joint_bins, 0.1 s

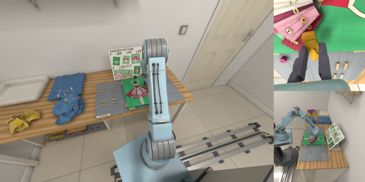R joints 23 39 -4 99 -10 50 54, 533 -235 76, -1 0 -100, 99 -10 -1, 21. Torso joints 458. Base. Camera 9 146 665, 59 -33 -73, -49 -87 0

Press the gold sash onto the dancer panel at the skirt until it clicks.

119 129 125 126 130 129 141 40 128 128 128 128
